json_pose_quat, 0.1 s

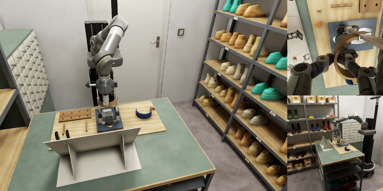R 702 -16 226, -10 1 -99, -98 16 10, 1, tips 0 -13 175, 30 106 172, 0 11 178, -30 95 176. Base. Camera 1594 -71 858, -80 25 -55, 27 96 4
{"arm": {"position": [0.702, -0.016, 0.226], "rotation": [0.034, 0.649, -0.759, -0.038], "gripper": 0.001, "thumb": [0.000, -0.013, 0.175], "index": [0.030, 0.106, 0.172], "middle": [0.000, 0.011, 0.178], "ring": [-0.030, 0.095, 0.176]}, "base": [0.000, 0.000, 0.000]}

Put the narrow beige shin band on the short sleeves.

{"arm": {"position": [0.701, -0.017, 0.199], "rotation": [0.033, 0.649, -0.759, -0.036], "gripper": 0.000, "thumb": [0.000, 0.000, 0.169], "index": [0.030, 0.108, 0.171], "middle": [0.000, -0.010, 0.168]}}
